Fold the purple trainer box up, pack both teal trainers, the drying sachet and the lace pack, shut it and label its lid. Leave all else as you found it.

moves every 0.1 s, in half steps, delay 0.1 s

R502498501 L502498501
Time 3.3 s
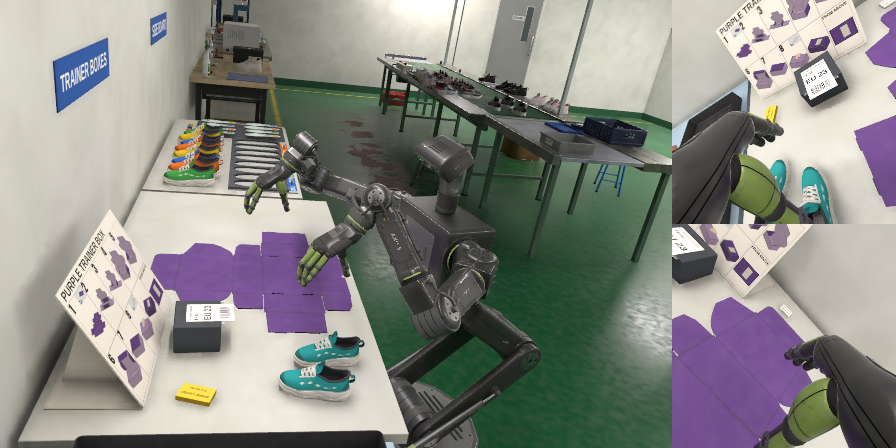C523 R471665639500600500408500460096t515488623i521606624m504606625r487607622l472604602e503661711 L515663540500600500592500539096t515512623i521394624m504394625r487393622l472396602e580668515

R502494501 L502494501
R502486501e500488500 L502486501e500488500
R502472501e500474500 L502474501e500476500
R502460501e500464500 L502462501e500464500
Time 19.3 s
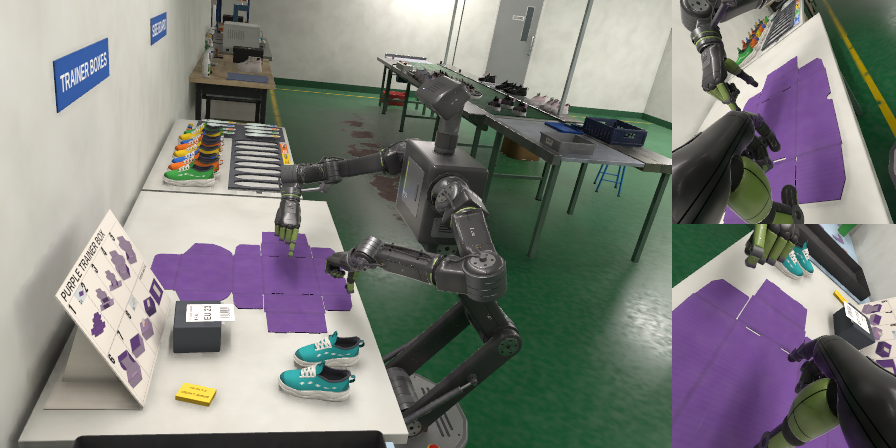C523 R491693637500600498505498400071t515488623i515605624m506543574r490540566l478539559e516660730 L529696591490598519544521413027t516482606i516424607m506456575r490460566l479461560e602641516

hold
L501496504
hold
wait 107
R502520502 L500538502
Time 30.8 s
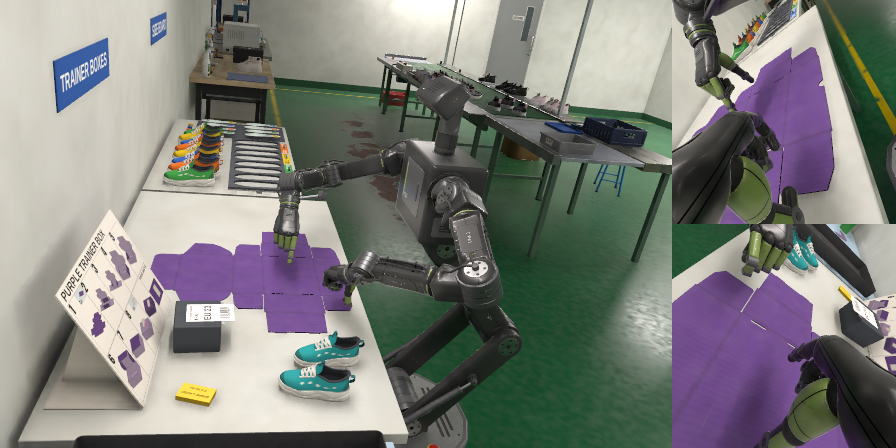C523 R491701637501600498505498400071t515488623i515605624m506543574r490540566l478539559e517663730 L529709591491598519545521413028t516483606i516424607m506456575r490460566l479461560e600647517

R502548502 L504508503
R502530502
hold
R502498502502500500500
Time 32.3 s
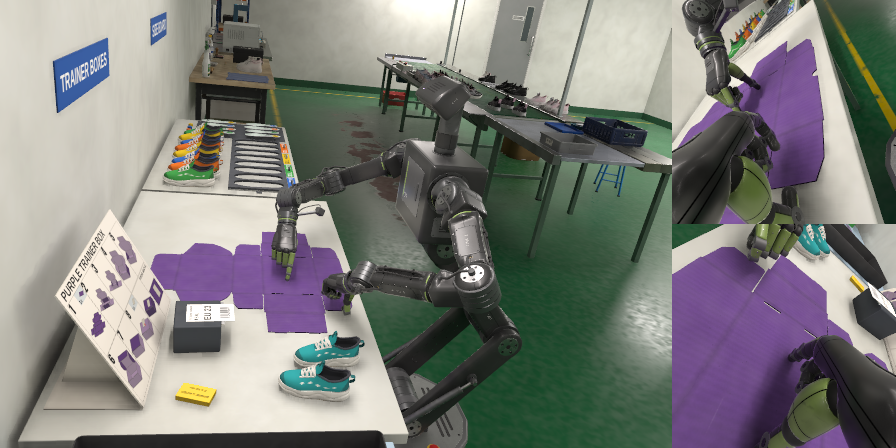C523 R490713637501600499505499400072t515487623i515605624m506543574r490540566l478539559e520668729 L529713591491598519544521413028t516483606i516424607m506456575r490460566l479461560e600649518

R503516505
R503516505t500502501
R501516506t500503501i501501500
hold
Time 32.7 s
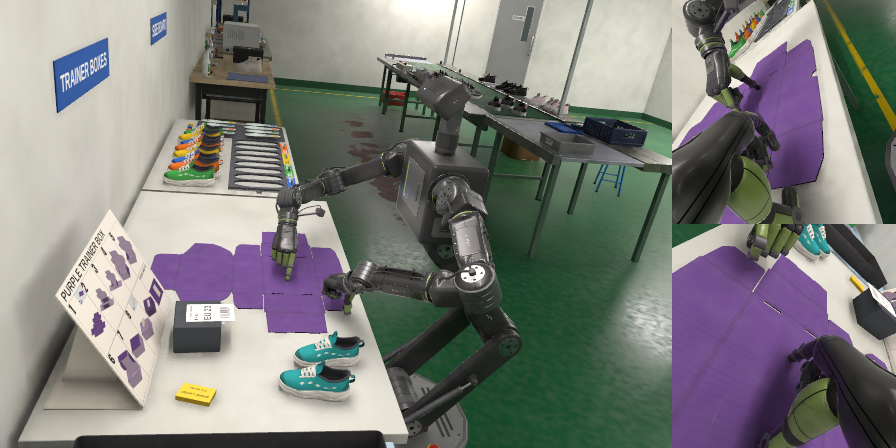C523 R491713636500600499505499400073t515486622i514605624m506543574r490540566l478539559e520668728 L529713591490598519544521413028t516483606i516424607m506456575r490460566l479461560e600649518

hold
Rt500504501 L500500502
R503520505 L498502502
R503524505 L498506502
R503528505t500505502 L500506502
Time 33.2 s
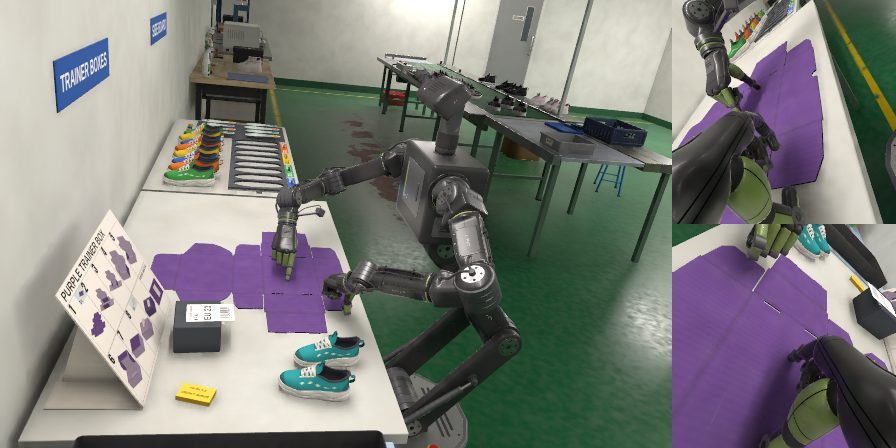C523 R490713637500600499505499400073t515486622i515606624m506543574r490540566l478539559e520668728 L529713591490598519544521413028t516483606i516424607m506456575r490460566l479461560e600649518

R501530506 L500506500
R501532506t501507503i501501500 L498508500e498496498
R503534507 L498508502
L496506501
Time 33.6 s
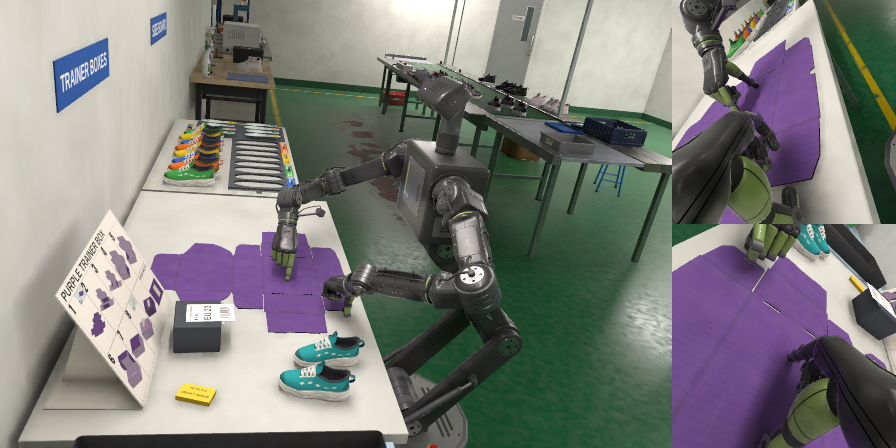C523 R490713636500600499505499400074t515485622i515605624m506543574r490540566l478539559e520669728 L530715591491598519544521413028t516483606i516424607m506456575r490460566l479461560e599650518

R503534507500500498500t500508503 L498508502
L498508502
Rt501509503 L498500502
hold
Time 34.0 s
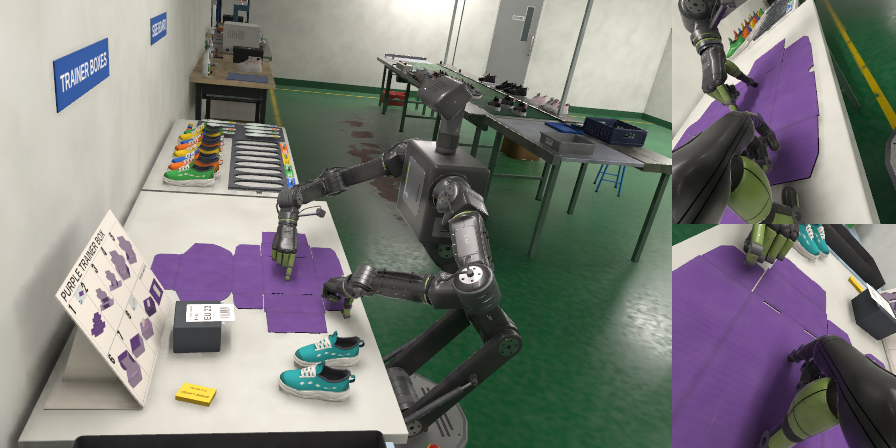C523 R490713636499600498505498400074t515485622i515605624m506543574r490540566l478539559e520669728 L529716591490598518544521413027t516482606i516424607m506456575r490460566l479461560e599650518

Rt501510503 Lt501501500
Ri501502499
Rt501510503 L498500500
Rt501511503
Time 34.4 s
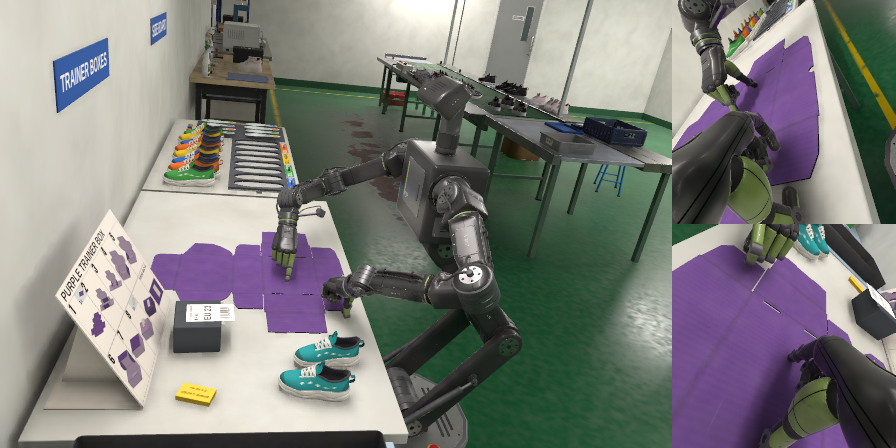C523 R490713636499600498505498400073t515486622i515605624m506543574r490540566l478539559e520669728 L529716592490598518544521413028t516483606i516424607m506456575r490460566l479461560e599650518

L497500506
Rt501510503 L495500517
R503536507t500506502 L494500525t500501500
Rt500503501
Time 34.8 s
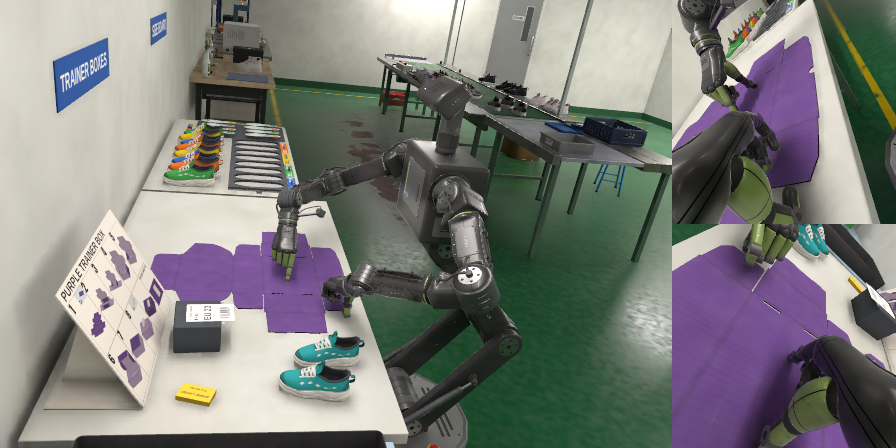C523 R490713636499600498505498400072t515487621i515605624m506543574r490540566l478539559e520669728 L529716593490598518544521413028t516483606i516424607m506456575r490460566l479461560e598651518

Rt500501501
Rt500498500i502503499
Ri502504499
Lt501498500
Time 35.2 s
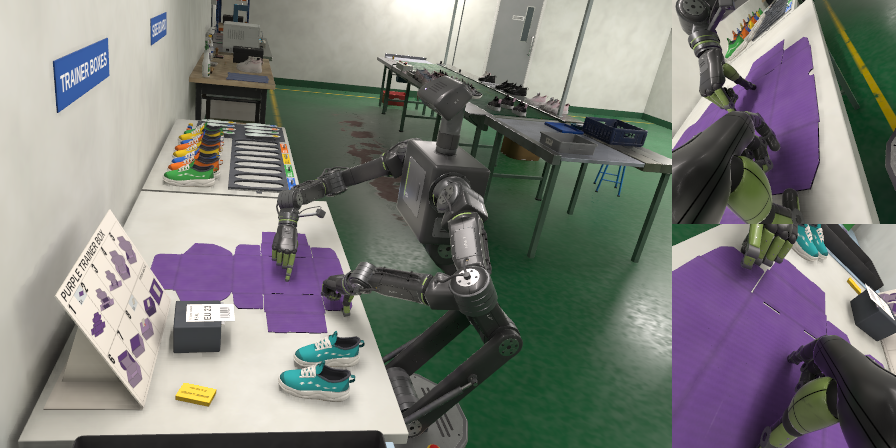C523 R491713636499600497505497400074t515484620i515604624m506543574r490540566l478539559e520669728 L529716594491598518544520413030t515485607i516424607m506456575r490460566l479461560e598652519

Ri502505498
Ri502505498
Lt502497499
Ri502506498 L495500505
L495494505
Ri502506498 L497488506t501497499
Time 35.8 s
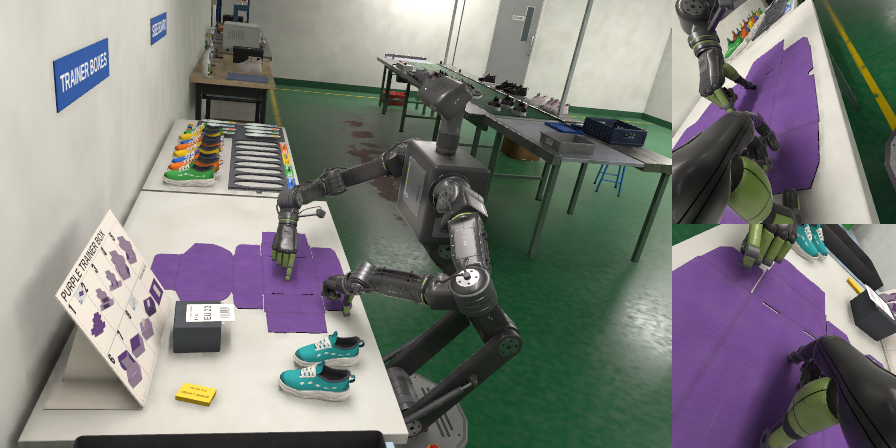C523 R491713636499600497505497400075t515484620i515604624m506543574r490540566l478539559e520669729 L529716594491598518544520413029t516484607i516424607m506456575r490460566l479461560e598651519

Ri502506498 L497482508
L496478510
L496474513t501497498
L495470515t501496498
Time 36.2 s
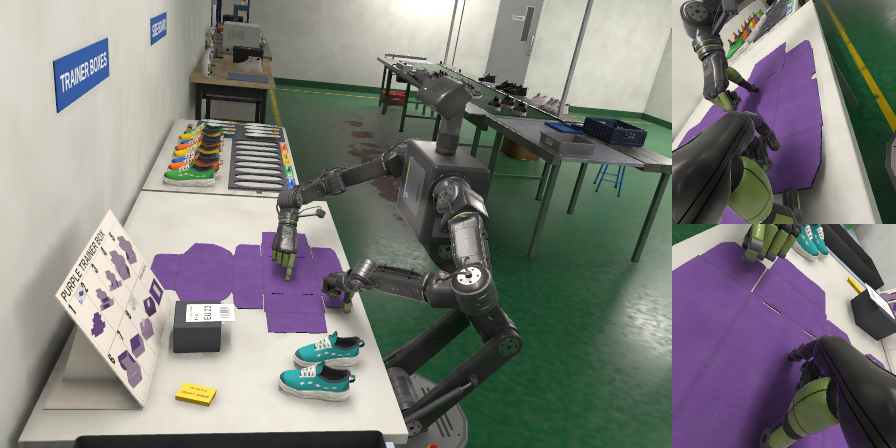C523 R490714636499600497505497400076t515484620i515606623m506543574r490540566l478539559e520669728 L529714594491598518544520413029t516484607i516424607m506456575r490460566l479461560e598650518

L493468519
R500536510i502502499 L494474509t500501500
L500486490
Ri501500500 L502510476t499503501
